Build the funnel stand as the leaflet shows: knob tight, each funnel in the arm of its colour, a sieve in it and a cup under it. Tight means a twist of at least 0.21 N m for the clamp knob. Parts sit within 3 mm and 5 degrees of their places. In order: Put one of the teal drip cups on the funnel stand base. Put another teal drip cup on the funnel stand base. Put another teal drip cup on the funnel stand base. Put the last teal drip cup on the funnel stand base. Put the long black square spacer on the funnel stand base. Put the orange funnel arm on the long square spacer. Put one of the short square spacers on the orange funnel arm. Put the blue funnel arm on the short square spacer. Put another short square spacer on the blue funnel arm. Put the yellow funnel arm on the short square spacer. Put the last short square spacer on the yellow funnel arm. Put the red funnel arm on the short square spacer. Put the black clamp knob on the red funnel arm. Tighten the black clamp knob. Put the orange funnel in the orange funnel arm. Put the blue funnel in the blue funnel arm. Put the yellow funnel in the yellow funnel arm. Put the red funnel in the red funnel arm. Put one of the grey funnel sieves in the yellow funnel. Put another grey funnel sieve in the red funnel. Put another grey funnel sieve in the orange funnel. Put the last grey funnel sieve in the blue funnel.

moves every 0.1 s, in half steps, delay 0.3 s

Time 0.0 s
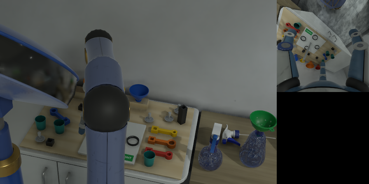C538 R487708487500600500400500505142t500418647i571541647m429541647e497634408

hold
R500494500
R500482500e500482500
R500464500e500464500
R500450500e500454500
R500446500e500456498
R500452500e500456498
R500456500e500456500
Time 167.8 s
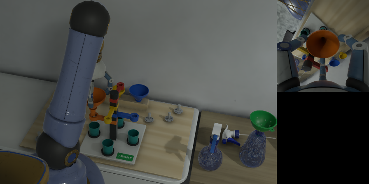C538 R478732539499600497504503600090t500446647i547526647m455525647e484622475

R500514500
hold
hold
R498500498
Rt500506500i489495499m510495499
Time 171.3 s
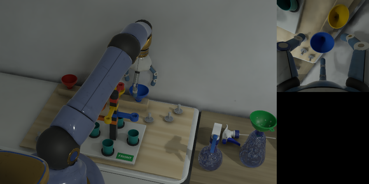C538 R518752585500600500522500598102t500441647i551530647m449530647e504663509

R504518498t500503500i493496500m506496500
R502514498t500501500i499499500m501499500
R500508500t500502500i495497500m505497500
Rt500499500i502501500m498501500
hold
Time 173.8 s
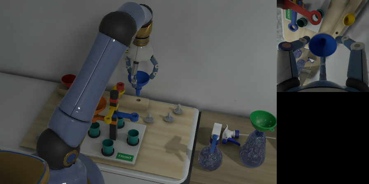C538 R516721553501600502534498594077t500453646i540523646m460523646e497629479

R495506426496504502500
R498508458
R499506482
hold
hold
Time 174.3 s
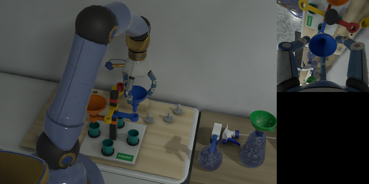C538 R514720530501600501539499592077t500453646i540523646m460523646e488619463

hold
R500510502498500500500
R500524504
R502538504
R500544500
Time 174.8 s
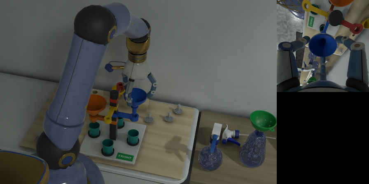C538 R514721530501600500539500592077t500453646i540523646m460523646e488619464

R500538500
R500528500
R500514500
hold
hold
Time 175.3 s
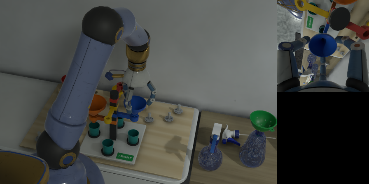C538 R514731530501600499539500592077t500453646i540523646m460523646e492622468

hold
R500500500t500505499i493496499m506495499
R500502500t500499500i500500501m500500501
Ri501500500m499501500
R500498500t500499500i501501500m499501500
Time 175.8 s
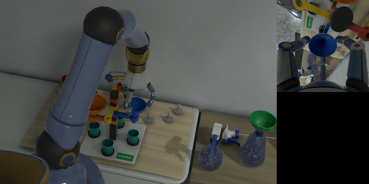C538 R514731530501600499539500592077t500453646i540523646m460523646e492622468

Rt500498500i502501500m499501500
R500496500t500497500i502501500m498501500
R500490500t500496500i504502500m496502500
R500484500
R500474500e497496486
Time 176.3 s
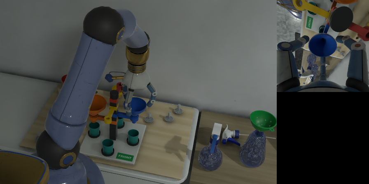C538 R514731530501600499539500592083t500450646i542524647m458525647e492622468

R500468500
R502476498i501501500
R500490500
hold
hold
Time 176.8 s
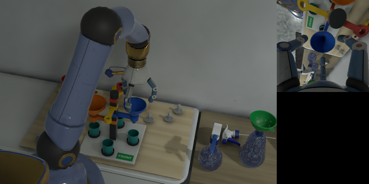C538 R514725530501600500539500592089t500447646i545526647m454526647e490620465

R508484508t500503500i498499500m502499500
R513472521t500509500i493496500m507496500
R518470551t500501500i499499500m501499500
R517480583t500505500i494496500m506496500
R508500608t500502500i498499500m502499500
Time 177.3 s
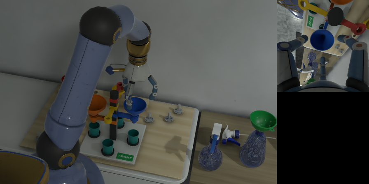C538 R515722532501600500539500592084t500450646i544525647m456525647e491621465

R495522618t500505500i496498500m504498500
R485538620t500505500i496498500m504498500
R478550615502498500500t500501500i498499500m502499500
R470560607t500506499i492495498m508495498
R462568601t500501500i498499500m502499500
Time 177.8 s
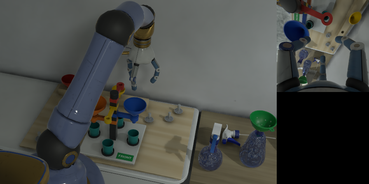C538 R517723558500600498539501592072t500456646i538522647m462522647e500633485

R454576592t500506499i493496499m507496499
R449582582t500499501i502501501m498501501
R446582560
R446576540
R457558520e489530522
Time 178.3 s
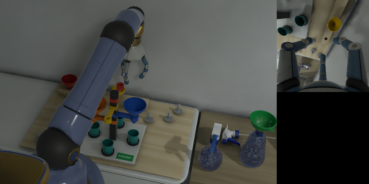C538 R507741583499600498538502592060t500461646i532519646m468519646e498655507

R470540509
R484520501
hold
R498500500502500500500
hold
